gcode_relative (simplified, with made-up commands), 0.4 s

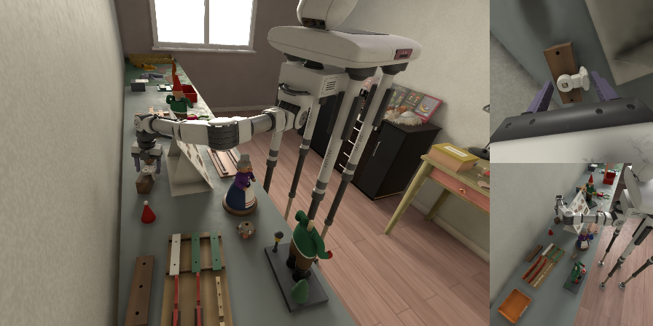R 732 -306 82, 5 -4 -100, -81 59 -7, 72. Base. Camera 985 577 716, -56 -62 -55, -78 62 9

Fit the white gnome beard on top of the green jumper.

G91 G1 X0.0 Y0.0 Z0.0 A0.0 B0.0 C0.0 S47.0
